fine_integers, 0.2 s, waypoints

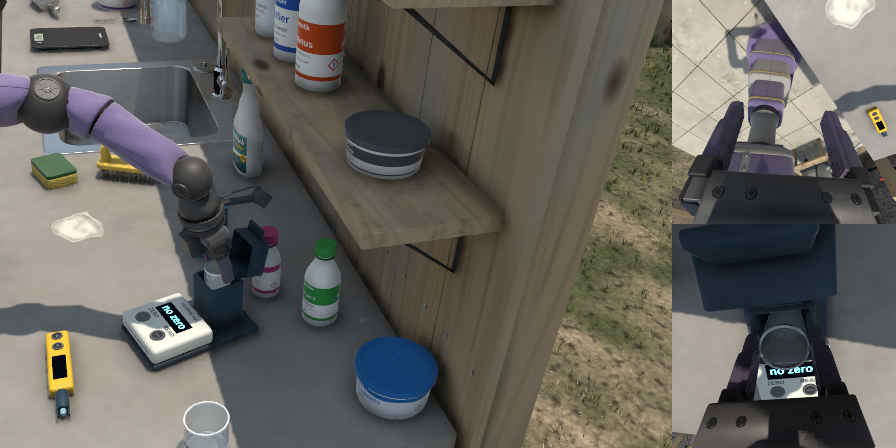R 307 -546 110, 22 -13 -97, -47 -88 1, 41. L 325 -36 308, 0 0 -100, 0 -100 0, 68. Camera -522 -1073 826, 78 32 -54, 42 -90 9
30659,-54605,11012,29572,-7324,3742,4138,32484,-3592,30824,-31407,-8,8,6800

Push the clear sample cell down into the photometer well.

30653,-54637,10804,29616,-7334,3689,3653,32541,-3726,30793,-31403,-4,4,6800
